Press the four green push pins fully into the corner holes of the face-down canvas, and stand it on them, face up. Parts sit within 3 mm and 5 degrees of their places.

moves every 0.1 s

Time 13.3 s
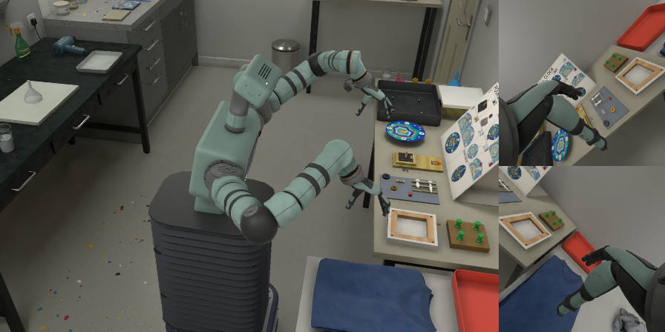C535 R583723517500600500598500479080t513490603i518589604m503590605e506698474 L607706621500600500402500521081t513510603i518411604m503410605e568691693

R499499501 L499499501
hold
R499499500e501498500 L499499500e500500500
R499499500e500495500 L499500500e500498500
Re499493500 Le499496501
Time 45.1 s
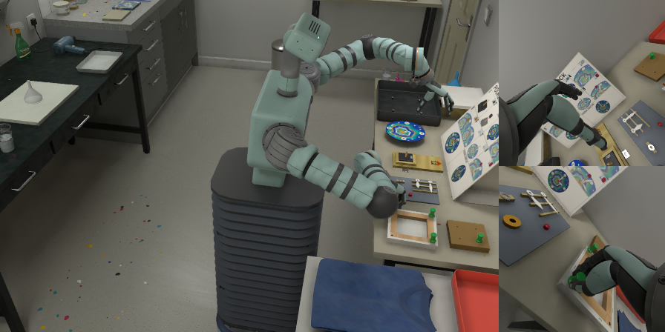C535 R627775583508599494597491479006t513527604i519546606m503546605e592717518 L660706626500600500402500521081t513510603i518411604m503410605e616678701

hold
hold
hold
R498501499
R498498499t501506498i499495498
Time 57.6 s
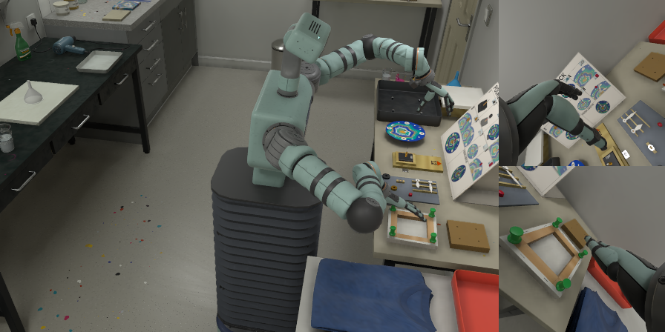C535 R619765552508600494597491479024t548587562i523620581m503628586e573704490 L661706626500600500402500521081t513510603i518411604m503410605e616678701

R509501507503499496500t498500501
R517506512506498492500
R522511515509497489500
R518517512511496486500
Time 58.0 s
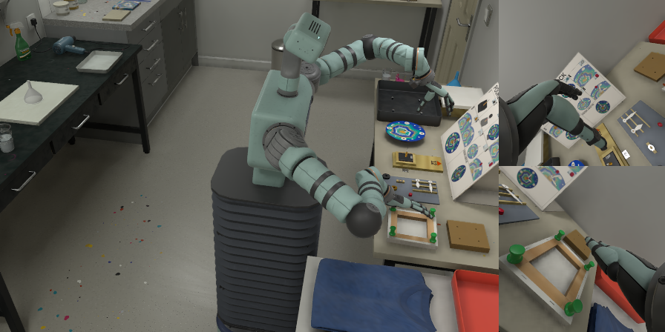C535 R626768557518598503597483481024t546587563i523620581m503628586e574710491 L661706626500600500402500521081t513510603i518411604m503410605e616678701

R511522507511496485500i500500501
R503522503512496485500e483524495
R498519500512496485500i499500500e480520493
R497514499510496486500
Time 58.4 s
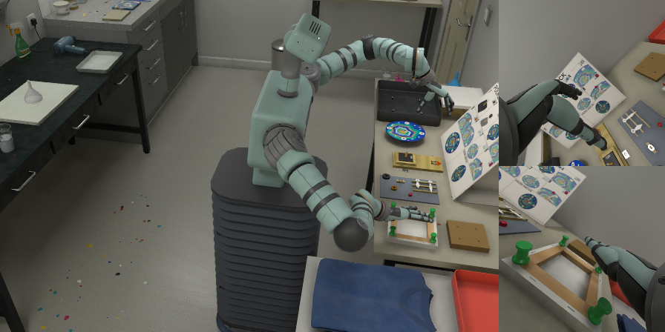C535 R630778560541589522591463482024t546587563i522620582m503628586e566721489 L661706626500600500402500521081t513510603i518411604m503410605e616678701

R498510499508497489500
R498508499505498493500
R498505500502499497500
R499502500501500499500
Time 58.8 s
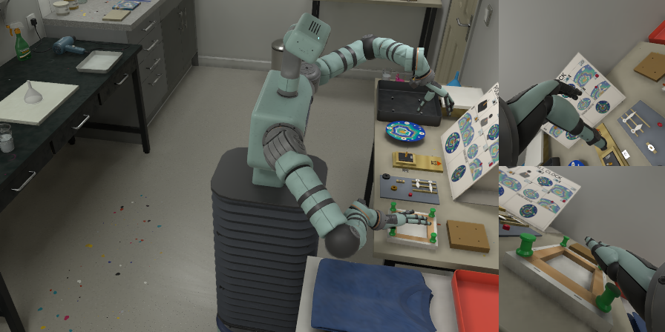C535 R629781560547583529588456482024t546587563i522620581m503628586e561726488 L661706626500600500402500521081t513510603i518411604m503410605e616678701

R500500500
hold
hold
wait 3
R499500501
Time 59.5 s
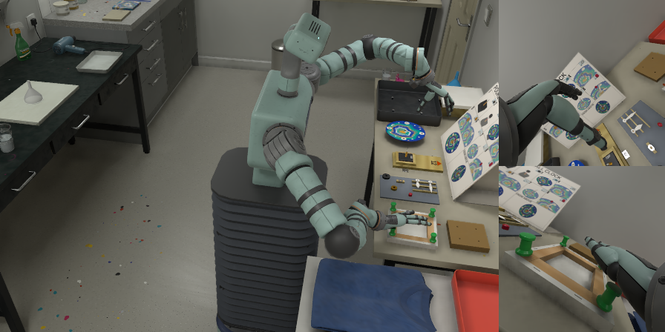C535 R630781560548583529588456482024t546587563i522620581m503628586e561726488 L661706626500600500402500521081t513510603i518411604m503410605e616678701

R498502502
R498505501
R499507501
R499508500
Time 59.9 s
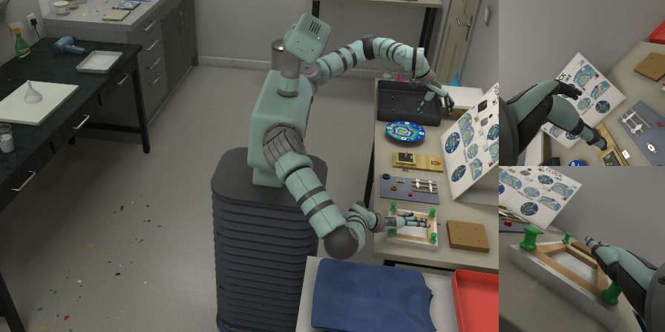C535 R629784560548583529588456482024t546587563i522620581m503628586e561728489 L661706626500600500402500521081t513510603i518411604m503410605e616678701

R499508500
R499508500e502503503
R499509500e502503503
R499512500e500506504
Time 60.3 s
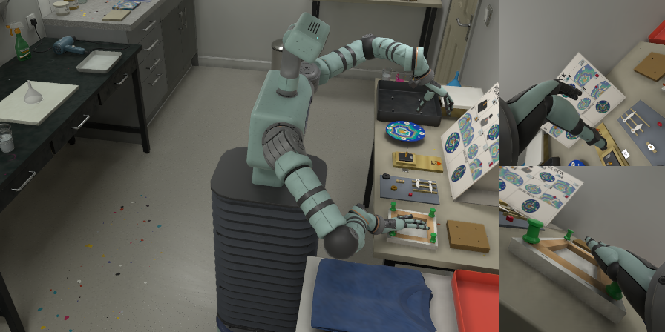C535 R629787560547584528588456483024t546587563i522620581m503628586e561729490 L660706627500600500402500521081t513510603i518411604m503410605e616678701

R499513500
R499512499
R499510500
hold
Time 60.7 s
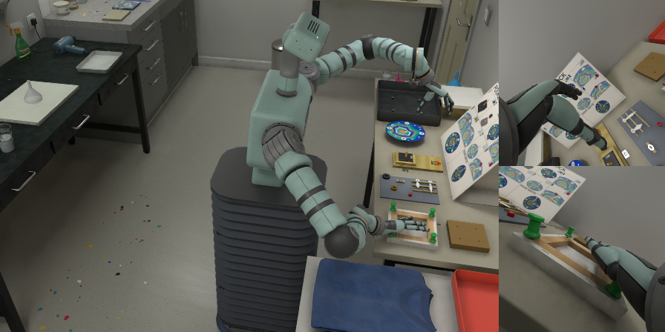C535 R629788560545585527589458483024t546587563i522620581m503628586e562728490 L660706626500600500402500521081t513510603i518411604m503410605e616678701

hold
hold
R499501501
R499494501
R500482502
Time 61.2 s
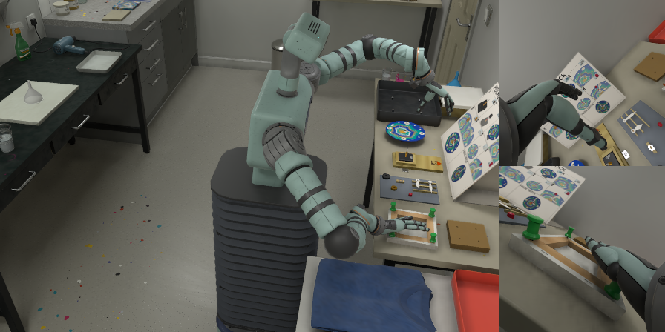C535 R629787560545585528589458483024t546587563i522620581m503628586e561728490 L661707626500600500402500521081t513510603i518411604m503410605e616678701

R500473504e502491496
R501479511e508495502
R504490520e512506511
R508495533e519515522
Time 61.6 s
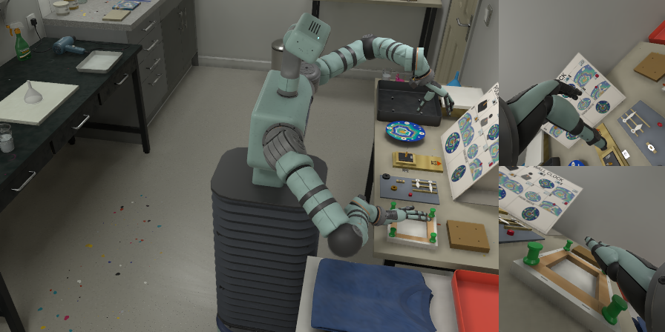C535 R630780563547583529588456482024t546587563i522620581m503628586e564727491 L660706626500600500402500521081t513510603i518411604m503410605e616678701

R511498543e524519531
R512499547e524520536
R511499545e521518536
R508501535e516513530
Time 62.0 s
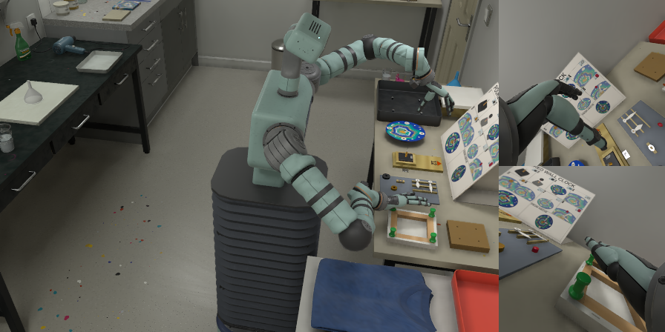C535 R636780584547583529588456482024t546587563i522620581m503628586e574736506 L661706626500600500402500521081t513510603i518411604m503410605e616678701

R505503523
R501502511
R499501503
R499501500
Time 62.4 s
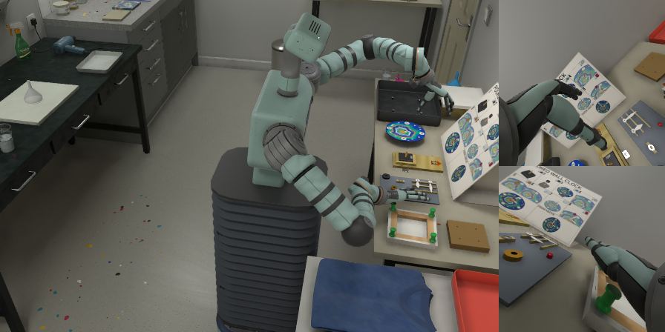C535 R638781591547583529588456482024t546587563i522620581m503628586e577739512 L661706626500600500402500521081t513510603i518411604m503410605e616678701

hold
hold
hold
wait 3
R498501500
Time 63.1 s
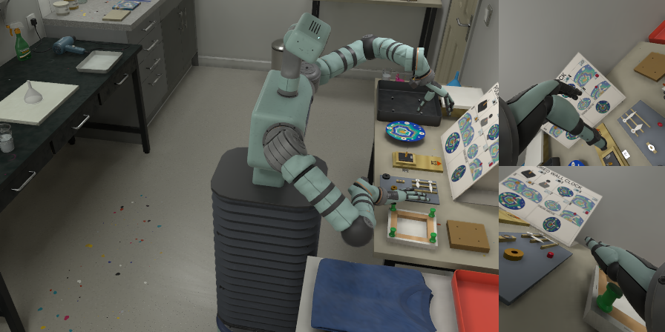C535 R638782591547583529588456482024t546587563i522620581m503628586e577739512 L661706626500600500402500521081t513510603i518411604m503410605e616678701

R498503501
R498505501
R498508501
R498508500
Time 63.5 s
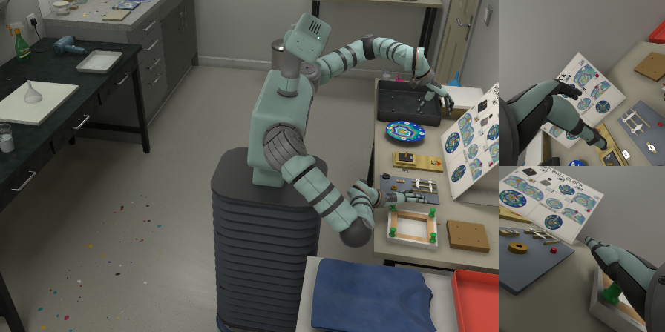C535 R638784591548583529588456482024t546587563i522620581m503628586e576740513 L661706626500600500402500521081t513510603i518411604m503410605e616678701

R499506500
R499503499
R499502499
hold
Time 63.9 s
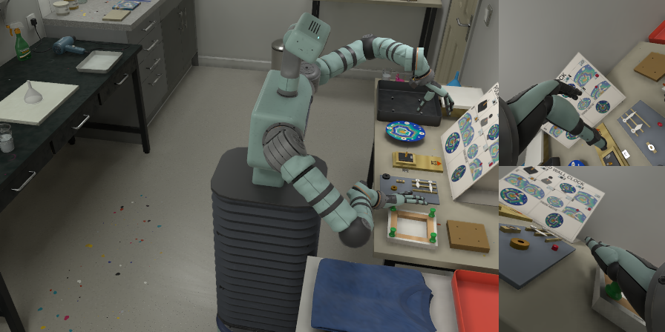C535 R637786591547583529588456482024t546587563i522620581m503628586e576741513 L660706626500600500402500521081t513510603i518411604m503410605e616678701

R500501499
R501503499
R500505499e502499501
R499508499
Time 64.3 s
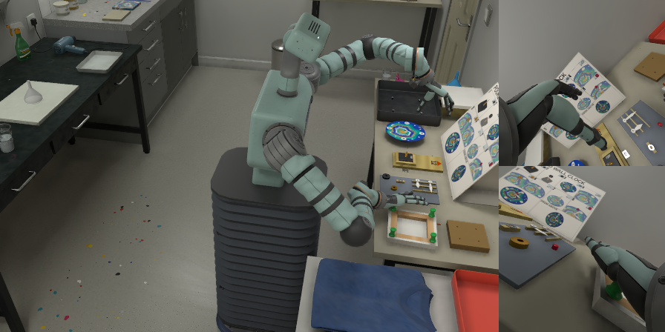C535 R638786591547584528588457482024t546587563i522620581m503628586e577740514 L660706626500600500402500521081t513510603i518411604m503410605e616678701

R499511499
R499512499
R500510499
hold
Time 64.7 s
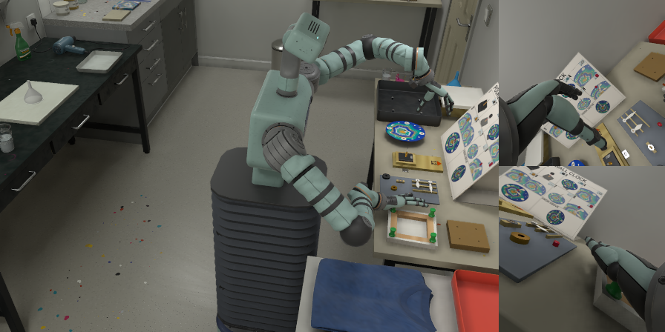C535 R638788591546585527589458483024t546587563i522620581m503628586e577740514 L660706626500600500402500521081t513510603i518411604m503410605e616678701

hold
hold
R499502501
R499494501
R500482500
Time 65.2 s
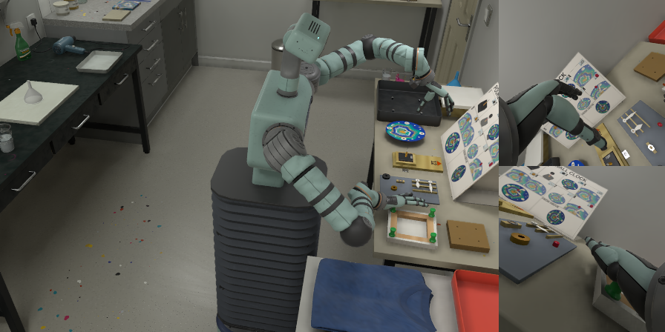C535 R638787591545585528589458483024t546587563i522620581m503628586e576740513 L661707626500600500402500521081t513510603i518411604m503410605e616678701

R502473499e503491495
R508479497e508487496
R518489495e509487499
R532496491e512486502
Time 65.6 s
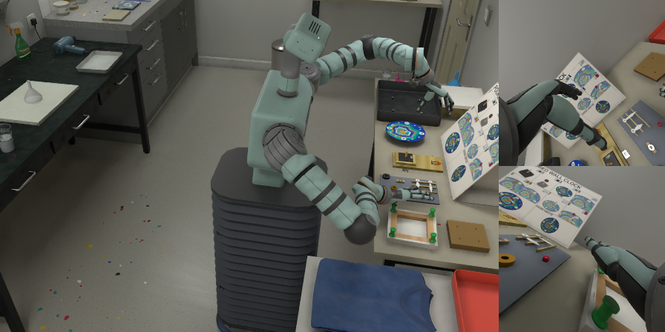C535 R642779589547583529588456482024t546587563i522620581m503628586e579736512 L660706626500600500402500521081t513510603i518411604m503410605e616678701

R542498488e515483504
R546499487e516483507
R544498488e515485510
R534500490e511490510
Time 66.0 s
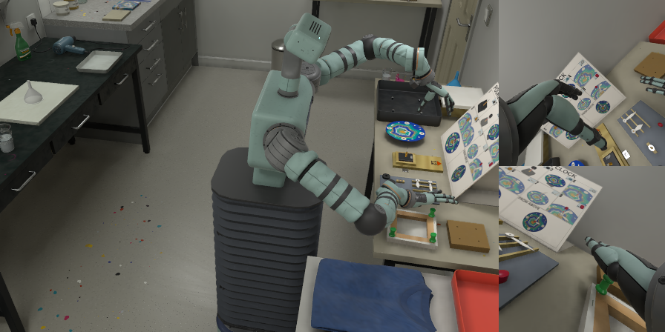C535 R662780584547583529588456482024t546587563i522620581m503628586e586729515 L661706626500600500402500521081t513510603i518411604m503410605e616678701

R523502493e507496509
R511502496e504499506
R503502499
hold
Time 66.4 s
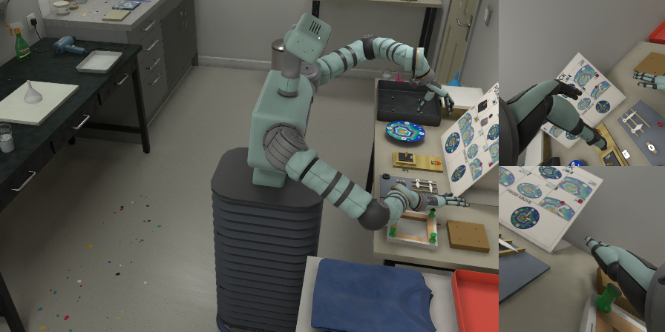C535 R669781582547583529588456482024t546587563i522620581m503628586e588728517 L661706626500600500402500521081t513510603i518411604m503410605e616678701

R498500500
R498500499
hold
hold
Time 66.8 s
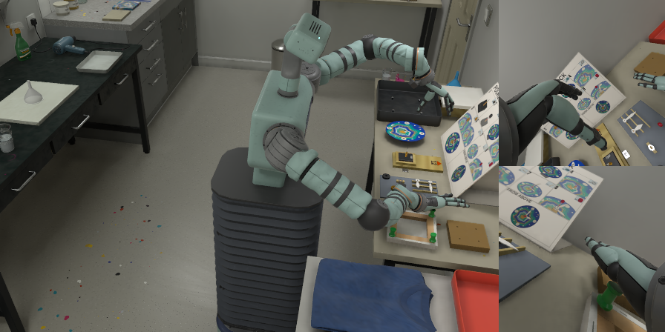C535 R669782582547583529588456482024t546587563i522620581m503628586e587728517 L661706626500600500402500521081t513510603i518411604m503410605e616678701

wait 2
R499500501
R499502501
R499504501
R499506500
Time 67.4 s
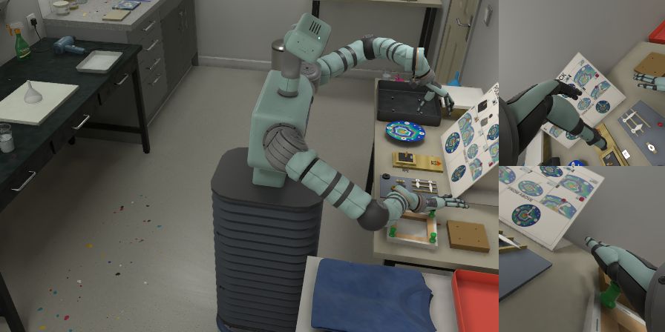C535 R669783582547583529588456482024t546587563i522620581m503628586e587729518 L661706626500600500402500521081t513510603i518411604m503410605e616678701

R499507500
R498508500
R498508499
R498509499
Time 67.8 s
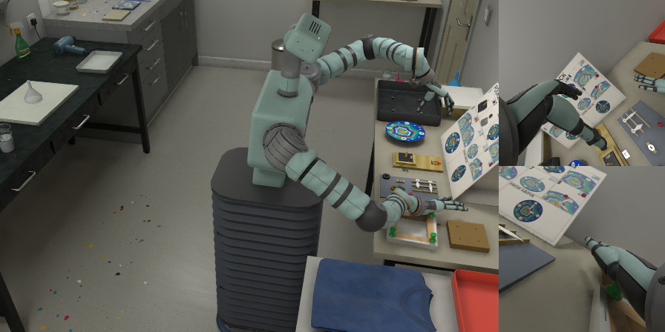C535 R669786583548583529588456482024t546587563i522620581m503628586e587731519 L661706626500600500402500521081t513510603i518411604m503410605e616678701

R499511500
R499513499
hold
R499508500
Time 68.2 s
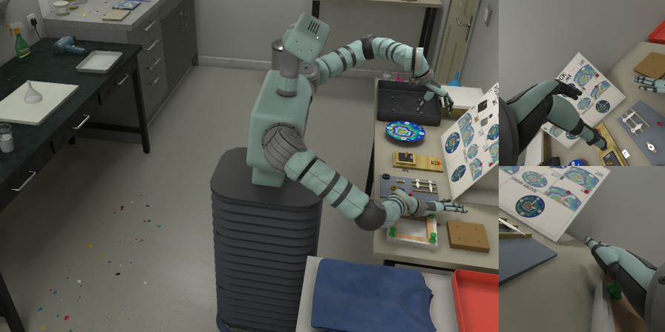C535 R669788582546585527589458483024t546587563i522620581m503628586e587731520 L660706626500600500402500521081t513510603i518411604m503410605e616678701

R499508500
hold
hold
hold
R499501500e498504501
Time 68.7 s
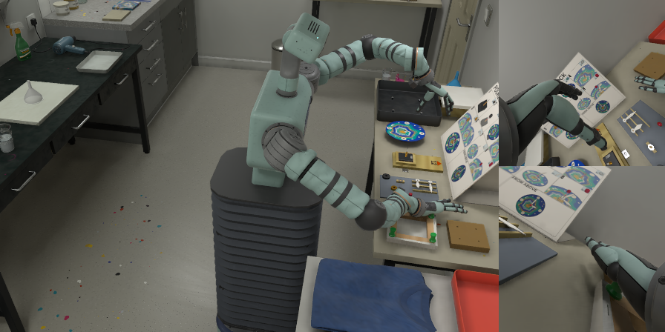C535 R668788582545585527589458483024t546587563i522620581m503628586e587731520 L660706626500600500402500521081t513510603i518411604m503410605e616678701

R499493500
R500482500
R499473498
R495478490
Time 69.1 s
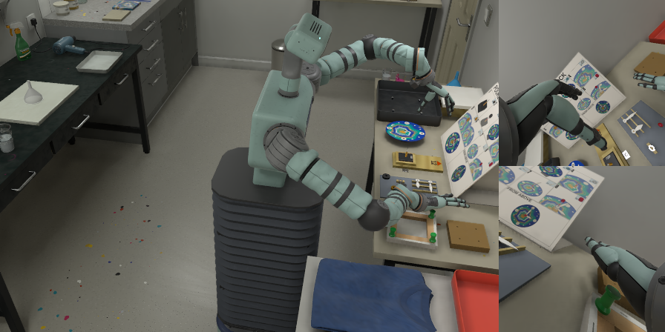C535 R669781581547584529588457482024t546587563i522620581m503628586e587728517 L661706626500600500402500521081t513510603i518411604m503410605e616678701

R492489480e494491482
R491495467e489490474
R489498456e483490468
R487500453e479491467
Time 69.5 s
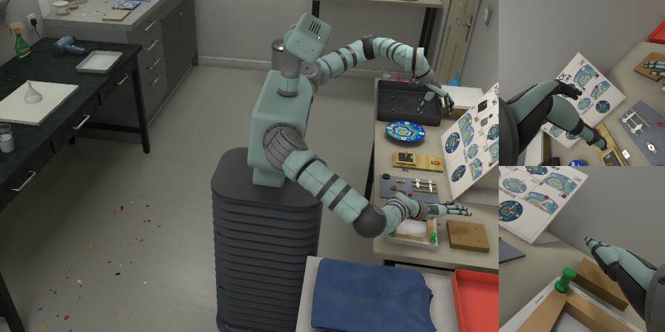C535 R665779568548583529588456482024t546587563i522620581m503628586e582724505 L661706626500600500402500521081t513510603i518411604m503410605e616678701

R487500455e479491471
R489502464e483494479
R493503476e488498487
R496503488e494501495
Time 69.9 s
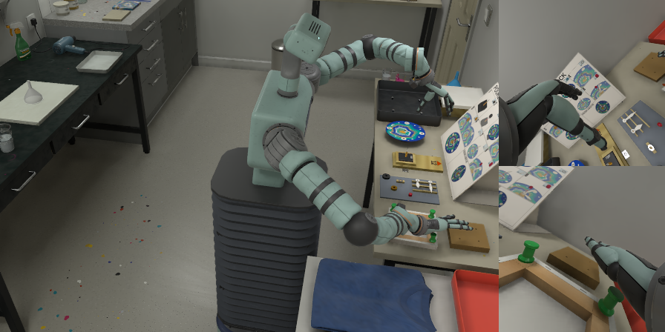C535 R660780553548583529588456482024t546587563i522620581m503628586e574721495 L660706626500600500402500521081t513510603i518411604m503410605e616678701

R499502496e498501499
Re501501501
R499500500
hold
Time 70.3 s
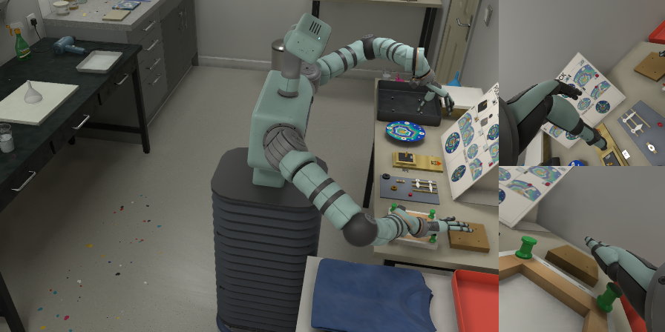C535 R660781551547583529588456482024t546587563i522620581m503628586e573722495 L661706626500600500402500521081t513510603i518411604m503410605e616678701

hold
R499499501
hold
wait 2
R498500501
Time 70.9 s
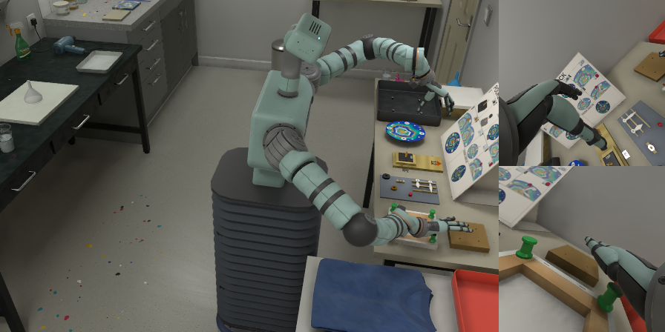C535 R660782552548583529588456482024t546587563i522620581m503628586e573722495 L661706626500600500402500521081t513510603i518411604m503410605e616678701

R497502502
R497505502
R498508501
R499507500
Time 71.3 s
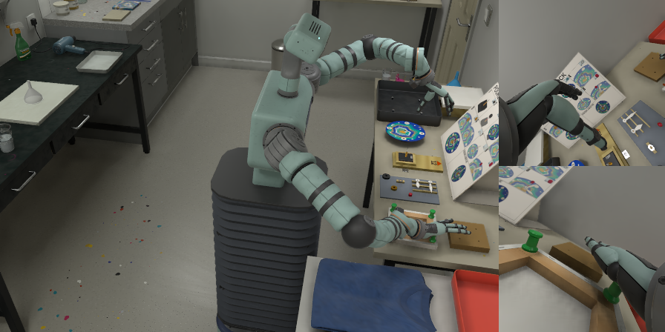C535 R660784552547583529588456482024t546587563i522620581m503628586e573724496 L661706626500600500402500521081t513510603i518411604m503410605e616678701

R499506500
R499503500
R499501500
R500501499
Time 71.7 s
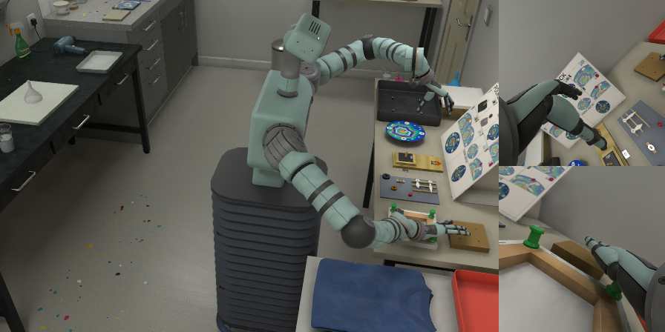C535 R660786552547583529588456482024t546587563i522620581m503628586e573725497 L660706626500600500402500521081t513510603i518411604m503410605e616678701

hold
R500503499
R500505499
R499508500
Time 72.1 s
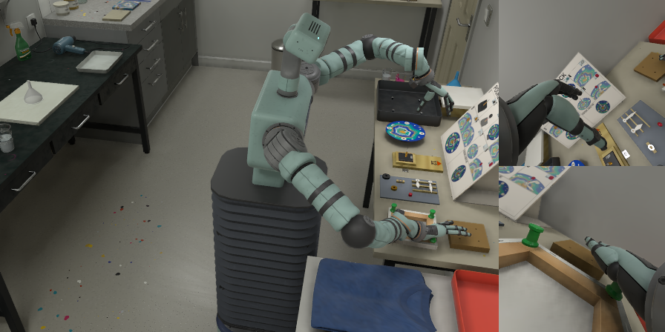C535 R660786552547584528588456482024t546587563i522620581m503628586e573725497 L660706626500600500402500521081t513510603i518411604m503410605e616678701

R498511500
R499512499
R499512499
hold
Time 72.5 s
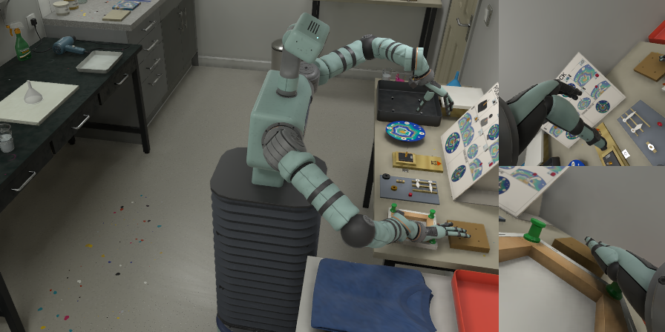C535 R660788552546585527589457483024t546587563i522620581m503628586e574726497 L660706626500600500402500521081t513510603i518411604m503410605e616678701

hold
R499508501
hold
hold
R499504501e497507502
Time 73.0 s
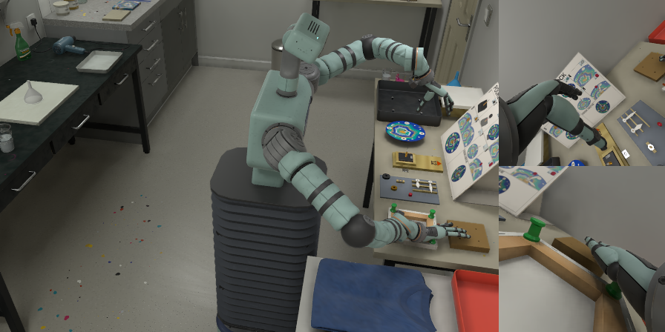C535 R660788551545585527589458483024t546587563i522620581m503628586e574725497 L660706626500600500402500521081t513510603i518411604m503410605e616678701

R499498501e498503500
R500487501e497498497
R499475501e499489494
R497466502499501501500
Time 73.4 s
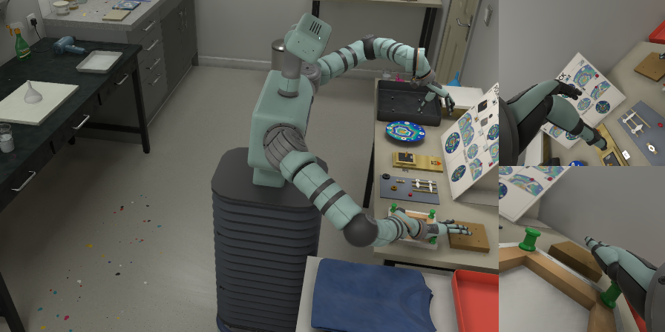C535 R660783552547584529588457482024t546587563i522620581m503628586e574722496 L661707626500600500402500521081t513510603i518411604m503410605e616678701

R493463504497502506500
R488465507495503511500
R484469508493504514500
R483477508492505515500e516463507
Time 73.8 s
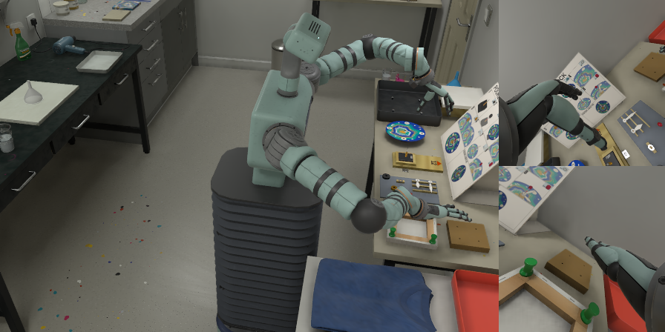C535 R655768554535591521593469480024t546587563i522620581m503628586e578707494 L660706626500600500402500521081t513510603i518411604m503410605e616678701

R483485508492504515500
R486492506493503512500
R490497504495502508500
R495498502
